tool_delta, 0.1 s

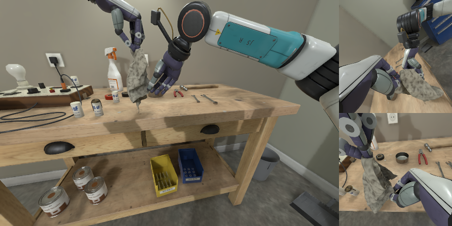R -65 78 400, -63 76 -15, 7 26 96, 0, tips 15 41 123, 21 54 121, 4 49 124, -12 48 120, -27 74 108. L -113 -44 415, 7 98 18, -91 14 -40, 0, tips 17 -45 119, 20 -59 122, 4 -54 121, -12 -53 120, -27 -55 107. Camera 184, 0 41 91, 100 0 0

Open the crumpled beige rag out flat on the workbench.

R498497497500496495500t501515494i499492498m501495498r500500500l500500500 L504503499499500489500t500493497i500508498m500501500r500500500l500500500
